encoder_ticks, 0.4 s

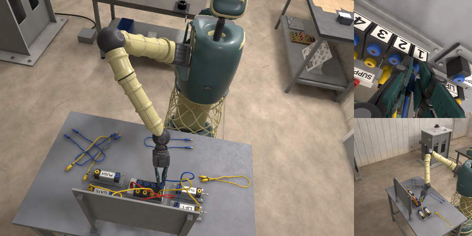R joints 135 35 24 119 -121 -29 87, 769 -221 98, 57 10 -82, -18 98 -1, 13. Torso joints 641. Base. Camera 1301 -244 1299, -61 5 -79, -6 99 11
3586,2441,2321,3403,673,1716,3035,13,641,0,0,2048

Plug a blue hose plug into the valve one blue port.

3562,2446,2330,3398,646,1706,3051,7,641,0,0,2048
